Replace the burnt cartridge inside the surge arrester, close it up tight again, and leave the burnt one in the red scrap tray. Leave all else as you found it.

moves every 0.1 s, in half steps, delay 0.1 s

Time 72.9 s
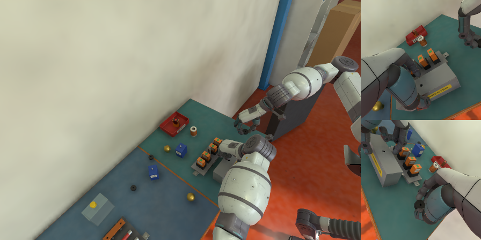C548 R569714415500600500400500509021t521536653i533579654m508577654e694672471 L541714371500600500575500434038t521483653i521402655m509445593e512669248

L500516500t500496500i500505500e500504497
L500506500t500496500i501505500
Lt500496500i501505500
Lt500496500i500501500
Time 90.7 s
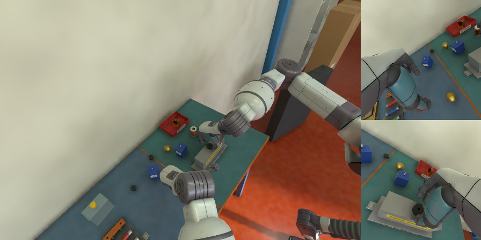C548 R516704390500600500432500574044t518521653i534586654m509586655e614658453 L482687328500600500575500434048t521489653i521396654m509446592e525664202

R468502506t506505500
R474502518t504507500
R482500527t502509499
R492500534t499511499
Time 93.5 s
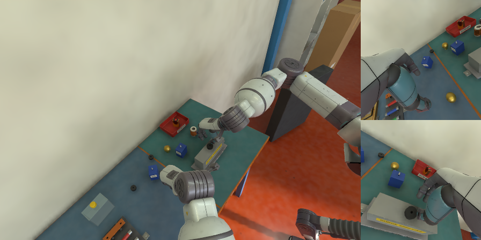C548 R519704395500600500433500574030t513536651i534586654m509586655e618659456 L482687329500600500575500434048t521489653i521396654m509446592e525664202

R505504454t505488502
Rt507495501
Rt505501500
Rt504504500
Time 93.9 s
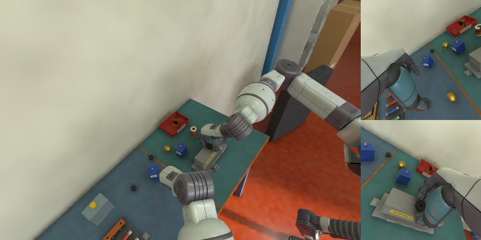C548 R519705389500600500432500574040t519526653i534586654m509586655e615659454 L482687328500600500575500434048t521489653i521396654m509446592e525664202

R502500501t502504500
hold
Rt500502500i500497500m500496500
R500500500500502500500t500505500i500494500m500493500
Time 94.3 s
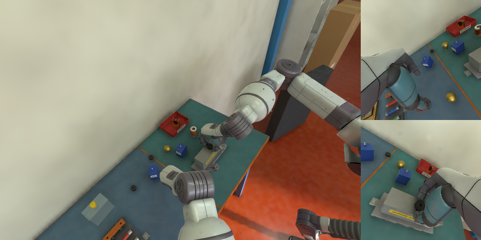C548 R520705389500600500432500574035t521530653i534585654m509585655e615659454 L482687328500600500575500434048t521489653i521396654m509446592e525664202

Rt500508500i500491500m500490500
R500500500500502500500t500511500i500494500m500495500
R500500500500502500500t500504500i500496500m500500499
R500500500500504500500t501508498i499497499m500494498
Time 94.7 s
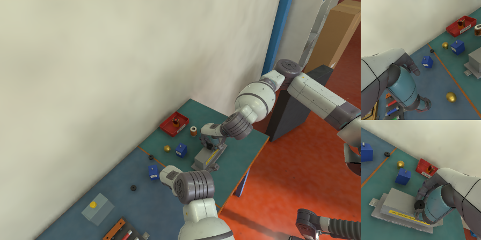C548 R520705389500600500434500575024t521535654i534579655m509580655e615659454 L482687328500600500575500434048t521489653i521396654m509446592e525664202

R500500500500512500500t503526491i498487496m499484494e490490493
R498500499500526500500t505542482i497479492m499477490e481466483
R498500499501548498500e468424463
R498500499500576497500t506544480i496478492m499476489e451380432
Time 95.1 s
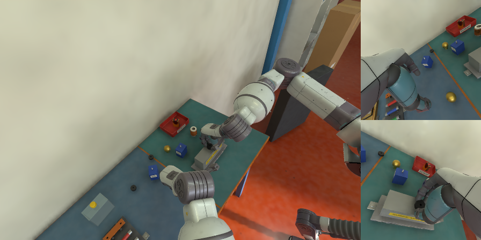C548 R520705389500600500449500586019t520537653i535576654m509578655e611651450 L482687329500600500575500434048t521489653i521396654m509446592e525665202

R498502499501594498500t508548477i495477491m498474488e444366412
R499502502501602498500t509547477m497474487e442392408
R499502502501602498500t510545478i495478491e445428414
R500502503501602498500t509542481i496479492m500478489e450446421
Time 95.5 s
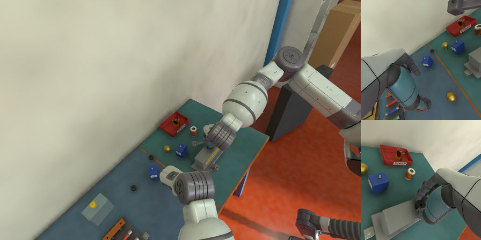C548 R519705388499600499516501599015t519539652i534576654m502572653e600629433 L482687328500600500575500434048t521489653i521396654m509446592e525664202

R500500503501600498500t509539483m506485493e456474439
R500500503500600497500
R499502504500596497500t508536485i494481493m502484493e467522477
R499502504500590497500t508533487i494483493m501485493
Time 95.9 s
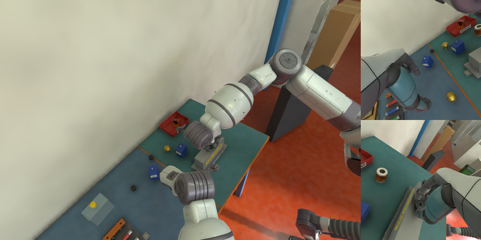C548 R519704388500600500576500565017t517539652i537576654m508576654e592628424 L482687328500600500575500434048t521489653i521396654m509446592e525665202

R500502503498578499500t510529489i494485494m500486494e488514496
R500502503498564499500t511527491i495486495
R502502501500544500500t512527491m500486494
R502502501500522500500t513528490i495486495m500485494
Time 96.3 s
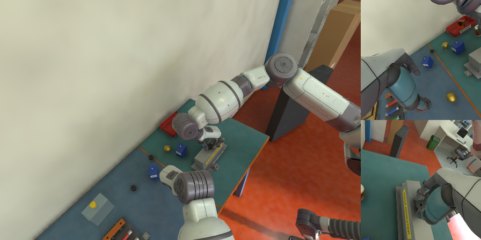C548 R519704389500600500597500525018t515538652i536575654m508577654e590630423 L482687328500600500575500434048t521489653i521396654m509446592e525664202

Rt515529490i495486495
Rt516532488i495484494m500484493
Rt516534487i495483493m500483492
R501500498499510502500
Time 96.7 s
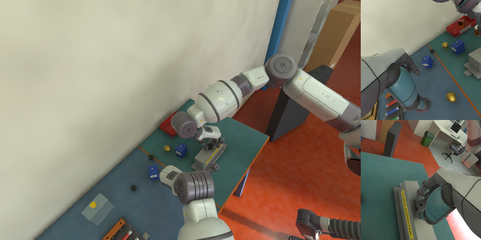C548 R519705389500600500597500522018t515538652i536575654m508577654e590630423 L482687328500600500575500434048t521489653i521396654m509446592e525664202

R501500498499524502500t517534486i495482493
R502500501500540500500t517535486m500482493
R502500501500552500500
R502500501499548502500t518536485m500482492
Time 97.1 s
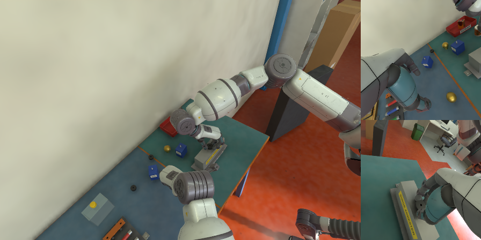C548 R519704389500600501600500499018t515538652i536576654m509577655e591632425 L482687328500600500575500434048t521489653i521396654m509446592e525664202

R500500503499528502500t519535486i494481492m499482492
hold
Rt521533487i496482493m498483493
hold
Rt511517496i498491497m499492497
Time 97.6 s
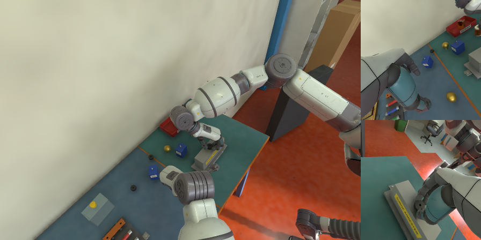C548 R519704388500600500599500488018t515538652i534577654m510576655e591632426 L482687328500600500575500434048t521489653i521396654m509446592e525664202

R499502504499500502500t499500500i499500500m501500500
R499502504499498502500m500501500e501494498
R499502504499494502500t501500500i500501500
R498502503500482500500t502500500m500501500
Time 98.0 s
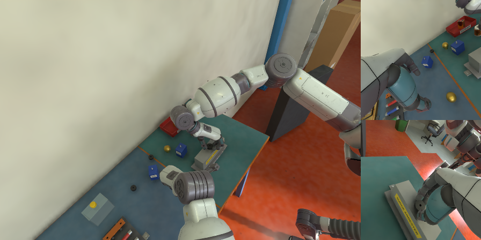C548 R519704389500600500599500490022t512536652i533578654m510579655e591632425 L482687328500600500575500434048t521489653i521396654m509446592e525664202

R499502502500464500500t502499500i500501500
R500502500500438500500t503495500i500505500m500505500
R500502500499412502500t506492500i500510500m500509499e499484489
R498500499500406503500t507493500m499510499
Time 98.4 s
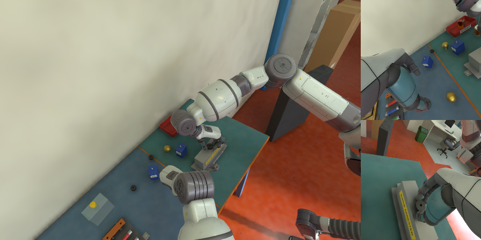C548 R519705389500600499595500531031t516532653i533583654m510583655e590630424 L482687328500600500575500434048t521489653i521396654m509446592e525664202

R500500497502418501500i500507500m499506499e511456483
R501502498503444500500t502500500i500502500m500501500e511458483
R500500500502472501500m500498500
Rt500501501i500498500m500498501
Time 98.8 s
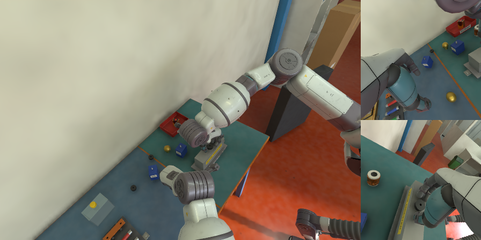C548 R519705388500600500574500567040t521528653i533589654m509588654e592624421 L482687328500600500575500434048t521489653i521396654m509446592e525665202

Ri500497500
R500502500
Rt501501500
hold
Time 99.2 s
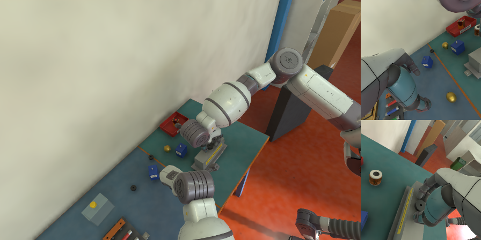C548 R519705389500600500574500567038t521529653i533587654m509587655e593624422 L482687328500600500575500434048t521489653i521396654m509446592e525665202

hold
R500502500
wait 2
Rt500504500i500497500m500496500
R500502500500502500500t500505500i500496500m500495500
Rt500505500i500496500m500495500
R500504500500502500500t500505500i500496500m500495500
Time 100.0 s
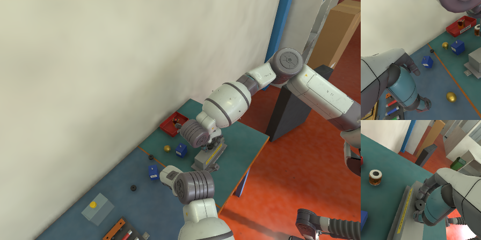C548 R519705389500600500574501567031t521532653i533583654m509583655e593624422 L482687328500600500575500434048t521489653i521396654m509446592e525665202

R500504500501504498500t500505500i500496500m500495500
R500504500501506498500t500505500i500496500m500495500
R500504500498516499500t500501499i500498500m500500499
R500504500498532499500t502519495i499492498m499491496
